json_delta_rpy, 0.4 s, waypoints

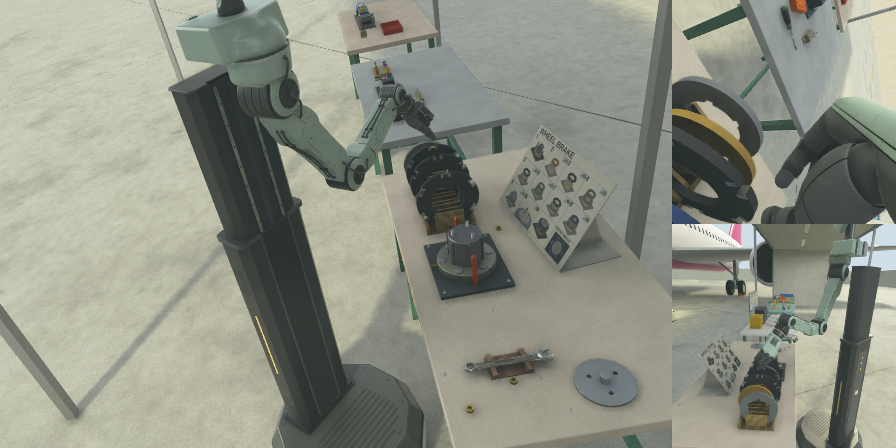R 30 700 275, 49 32 -81, -64 76 -8, 10, tips 19 35 148, 21 77 150, 8 53 90, -13 48 80. Base. Camera 1037 -761 1156, -61 56 -56, 75 63 -19

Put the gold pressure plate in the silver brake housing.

{"arm": {"position": {"x": -33.4, "y": 44.9, "z": -8.8}, "rotation": {"roll": 1.3, "pitch": 2.6, "yaw": 3.0}, "thumb": {"thumb_x": -0.1, "thumb_y": -0.1, "thumb_z": 0.0}, "index": {"index_x": -0.1, "index_y": -0.1, "index_z": 0.0}, "middle": {"middle_x": -0.6, "middle_y": -0.1, "middle_z": -0.2}, "ring": {"ring_x": 0.0, "ring_y": -0.2, "ring_z": -0.6}}}
